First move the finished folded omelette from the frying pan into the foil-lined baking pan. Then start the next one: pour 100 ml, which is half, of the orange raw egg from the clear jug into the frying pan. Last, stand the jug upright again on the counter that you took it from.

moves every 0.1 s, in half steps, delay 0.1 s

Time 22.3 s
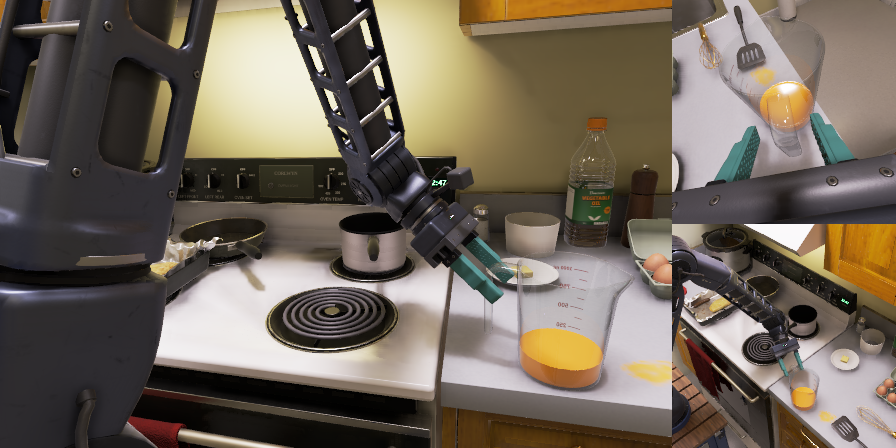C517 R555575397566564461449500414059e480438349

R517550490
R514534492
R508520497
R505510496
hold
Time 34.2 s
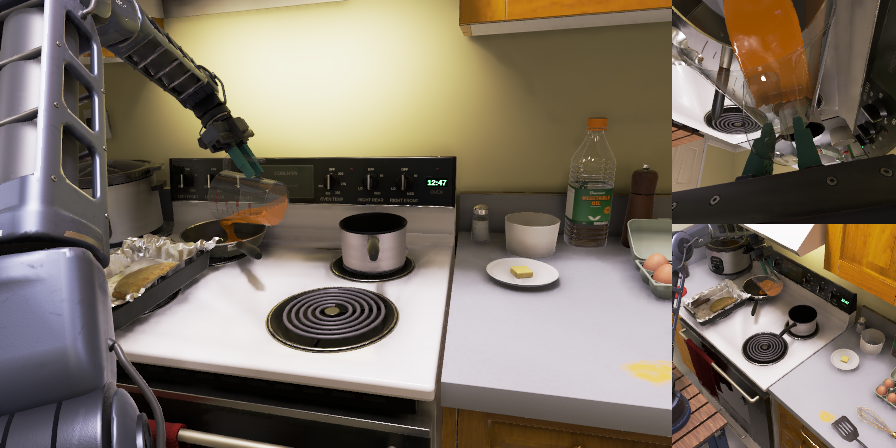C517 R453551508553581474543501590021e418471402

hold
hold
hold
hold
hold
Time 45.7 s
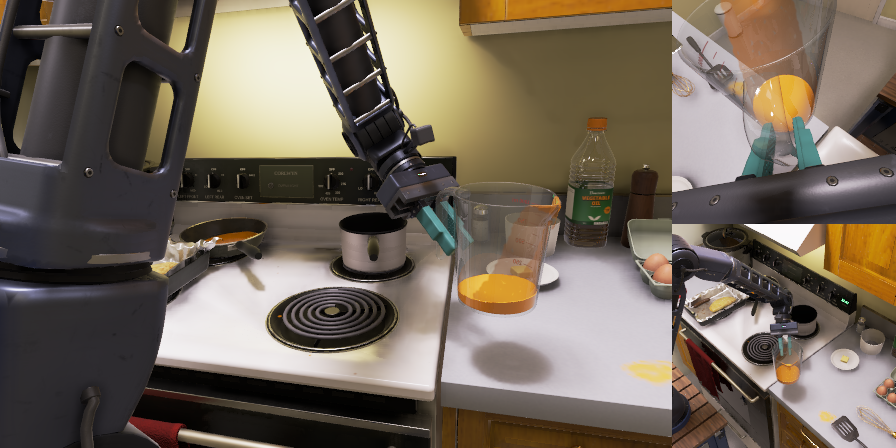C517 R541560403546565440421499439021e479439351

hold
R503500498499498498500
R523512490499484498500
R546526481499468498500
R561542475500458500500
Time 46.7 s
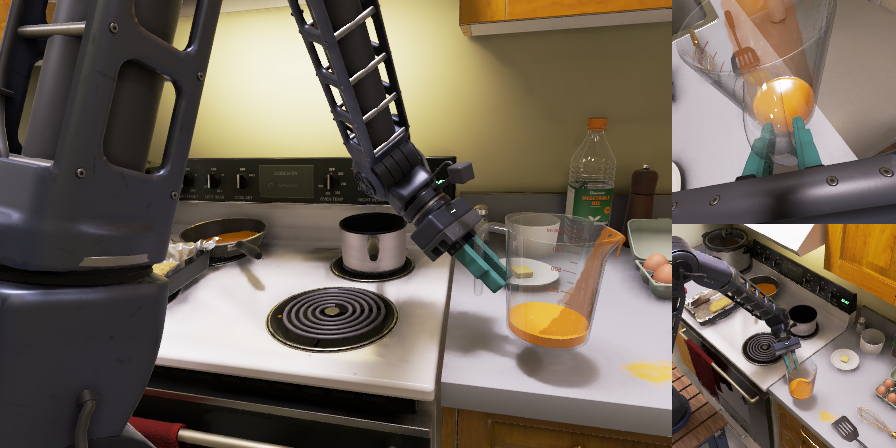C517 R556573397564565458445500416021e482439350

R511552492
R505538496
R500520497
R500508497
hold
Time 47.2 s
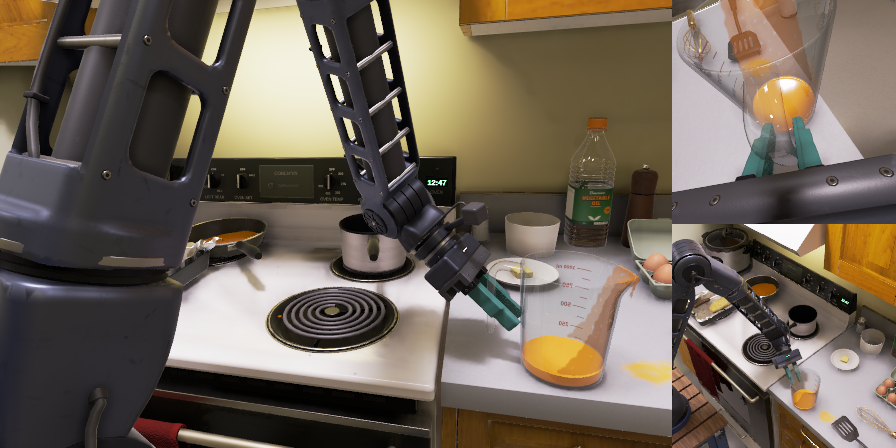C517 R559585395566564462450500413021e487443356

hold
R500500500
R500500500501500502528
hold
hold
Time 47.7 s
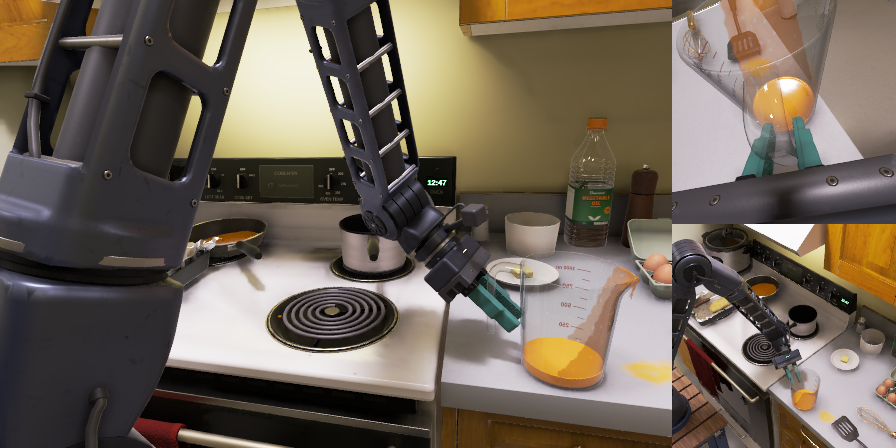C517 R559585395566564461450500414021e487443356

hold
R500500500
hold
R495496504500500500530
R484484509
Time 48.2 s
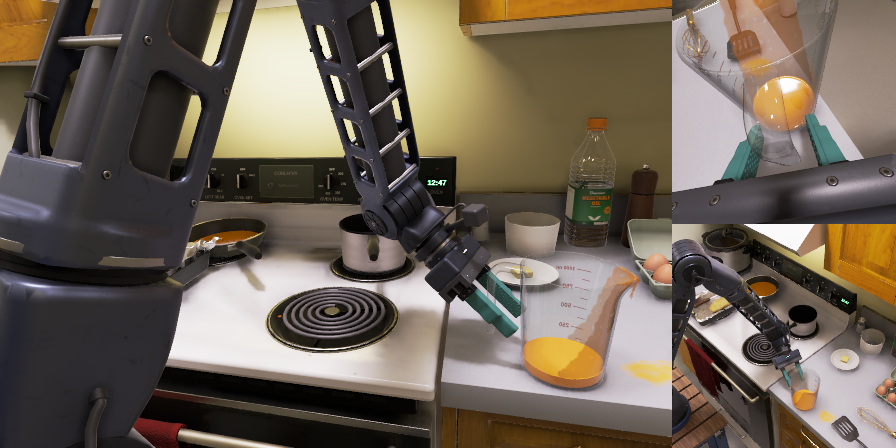C517 R559585395566565462450500413049e488443356

R470464517
R455440526
R450420530
R451408529
R464410522
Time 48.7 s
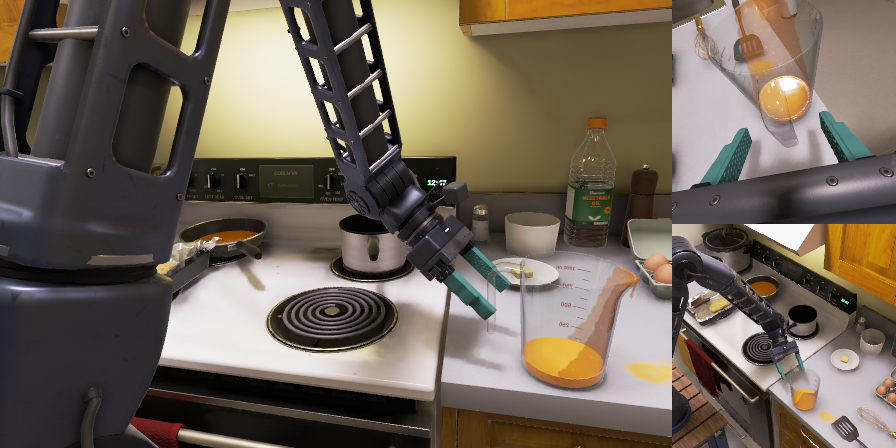C517 R552576399566564462450500413079e481439351

R475428516
R486452508
hold
R498490501
R500498500
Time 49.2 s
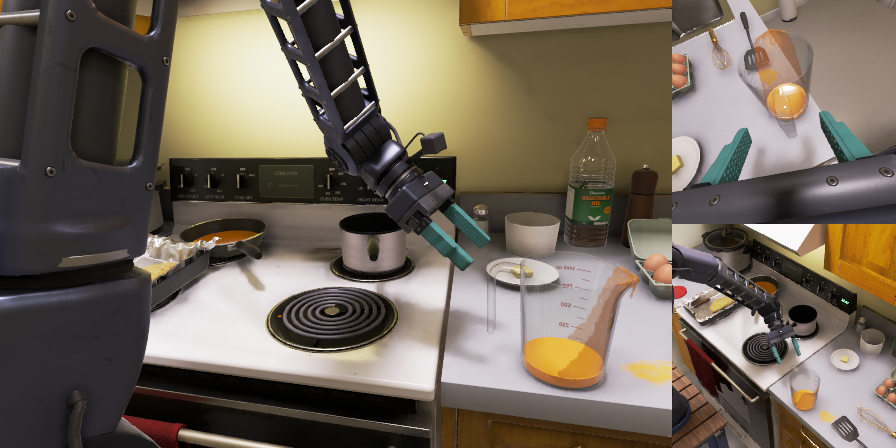C517 R547561402566565462450500413079e473435343

hold
hold
hold
hold
hold
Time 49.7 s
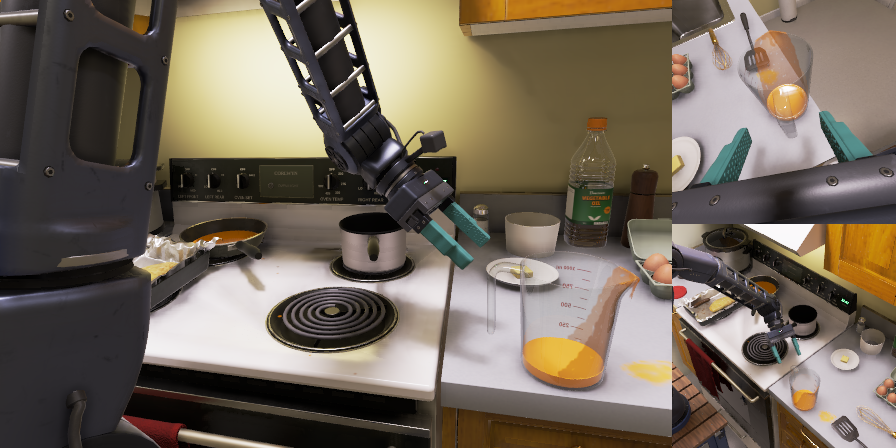C517 R547561402566565462450500413079e473435343

hold
hold
hold
hold
hold
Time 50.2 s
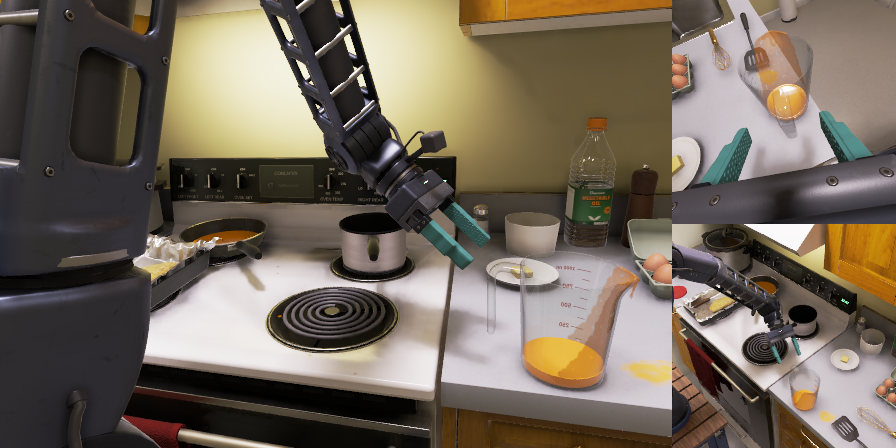C517 R547561402566565462450500413079e473435343

hold
hold
hold
hold
hold
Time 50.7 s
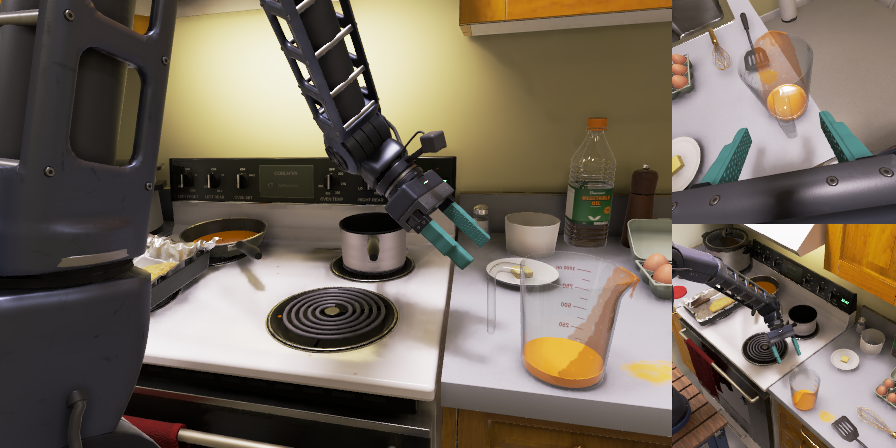C517 R547561402566565462450500413079e473435343

done
